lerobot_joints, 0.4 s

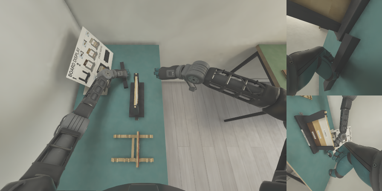R joints 79 55 -94 110 74 -30 -51, 571 -119 254, 66 1 -75, -10 99 -7, 35, tips 15 22 124, 21 72 126, 4 72 125, -13 72 122. L joints 40 13 -32 44 69 -40 -105, 712 163 22, 57 9 -81, -14 99 1, 27, tips 16 -28 124, 21 -71 125, 4 -70 125, -12 -66 122. Torso joints 411. Base. Camera 216 0 789, 37 0 -93, 0 -100 0
{"right_j1.pos": 79.3, "right_j2.pos": 54.7, "right_j3.pos": -94.0, "right_j4.pos": 110.2, "right_j5.pos": 73.5, "right_j6.pos": -30.4, "right_j7.pos": -51.2, "right_grip.pos": 36, "right_thumb_x.pos": 14.9, "right_thumb_y.pos": 21.9, "right_thumb_z.pos": 123.9, "right_index_x.pos": 21.0, "right_index_y.pos": 71.8, "right_index_z.pos": 125.6, "right_middle_x.pos": 4.4, "right_middle_y.pos": 71.9, "right_middle_z.pos": 125.1, "right_ring_x.pos": -12.9, "right_ring_y.pos": 71.8, "right_ring_z.pos": 121.8, "left_j1.pos": 40.0, "left_j2.pos": 12.9, "left_j3.pos": -32.2, "left_j4.pos": 43.9, "left_j5.pos": 69.1, "left_j6.pos": -39.8, "left_j7.pos": -104.8, "left_grip.pos": 28, "left_thumb_x.pos": 15.6, "left_thumb_y.pos": -27.9, "left_thumb_z.pos": 123.6, "left_index_x.pos": 21.2, "left_index_y.pos": -70.6, "left_index_z.pos": 125.0, "left_middle_x.pos": 4.0, "left_middle_y.pos": -70.0, "left_middle_z.pos": 125.1, "left_ring_x.pos": -12.5, "left_ring_y.pos": -66.5, "left_ring_z.pos": 121.9, "t1.pos": 410.7, "forward.pos": 0.0, "left.pos": 0.0, "turn_left.pos": 0.0}

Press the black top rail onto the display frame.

{"right_j1.pos": 79.3, "right_j2.pos": 54.7, "right_j3.pos": -94.0, "right_j4.pos": 110.2, "right_j5.pos": 73.6, "right_j6.pos": -30.4, "right_j7.pos": -51.2, "right_grip.pos": 37, "right_thumb_x.pos": 14.8, "right_thumb_y.pos": 22.0, "right_thumb_z.pos": 123.9, "right_index_x.pos": 21.0, "right_index_y.pos": 71.7, "right_index_z.pos": 125.6, "right_middle_x.pos": 4.5, "right_middle_y.pos": 72.8, "right_middle_z.pos": 125.3, "right_ring_x.pos": -12.9, "right_ring_y.pos": 71.2, "right_ring_z.pos": 121.2, "left_j1.pos": 39.2, "left_j2.pos": 17.5, "left_j3.pos": -33.5, "left_j4.pos": 56.5, "left_j5.pos": 63.6, "left_j6.pos": -44.6, "left_j7.pos": -92.6, "left_grip.pos": 13, "left_thumb_x.pos": 16.5, "left_thumb_y.pos": -44.6, "left_thumb_z.pos": 119.1, "left_index_x.pos": 20.2, "left_index_y.pos": -59.5, "left_index_z.pos": 123.0, "left_middle_x.pos": 4.0, "left_middle_y.pos": -63.0, "left_middle_z.pos": 123.1, "left_ring_x.pos": -12.5, "left_ring_y.pos": -62.4, "left_ring_z.pos": 120.9, "t1.pos": 410.8, "forward.pos": 0.0, "left.pos": 0.0, "turn_left.pos": 0.0}
